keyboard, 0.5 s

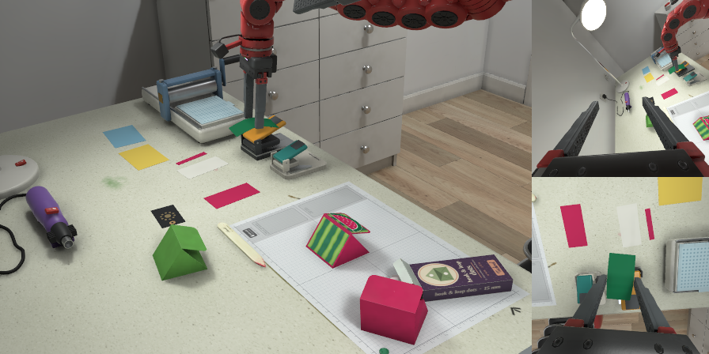R -50 540 1249, -9 100 -3, -39 -1 92, 50. L 4 171 766, -68 37 64, 71 54 45, 80. Camera 637, -2 48 88, 100 4 0

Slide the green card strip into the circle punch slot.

R> d23 f1 w31 x3 L> w1
